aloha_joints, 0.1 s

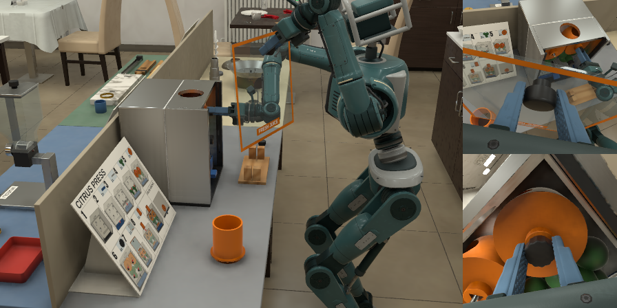R joints 107 -3 -122 100 -164 93 154, 559 55 1018, 100 0 0, 0 -87 -50, 30. L joints 150 75 -82 91 -65 105 3, 343 388 1324, 66 -36 -67, -48 -88 -1, 35. Torso joints 329. Base. Camera 253 1855 1685, 12 -90 -41, -99 -13 -1
[2.622, 1.313, -1.436, 1.589, -1.127, 1.838, 0.060, 0.32, 1.865, -0.050, -2.129, 1.750, -2.869, 1.630, 2.689, 0.28, 0.329, 0.000, 0.000, 0.000]

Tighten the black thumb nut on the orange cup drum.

[2.623, 1.313, -1.435, 1.589, -1.127, 1.837, 0.061, 0.00, 1.866, -0.047, -2.128, 1.753, -2.869, 1.630, 2.688, 0.37, 0.329, 0.000, 0.000, 0.000]
